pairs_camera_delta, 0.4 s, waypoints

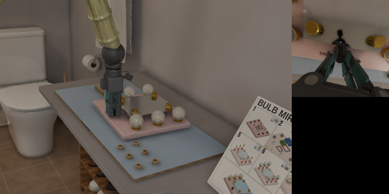R -127 51 1433, -3 93 38, 35 36 -86, 22. Camera 652, 4 -92 -38

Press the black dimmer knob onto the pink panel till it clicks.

position x=+1 y=-4 z=-1 rotation rx=+0.0 ry=-0.1 rz=+0.2 grip=-8
